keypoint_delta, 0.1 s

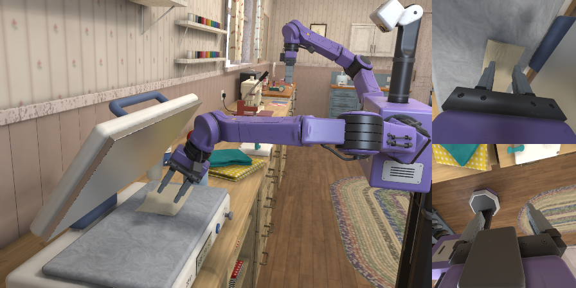R 329 115 1707, 0 100 0, 24 0 97, 94. L -107 364 932, -50 86 11, -86 -51 5, 38. Camera 505, 1 24 97, 100 -4 0

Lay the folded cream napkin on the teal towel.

R500500501 L524490534491494487496494530
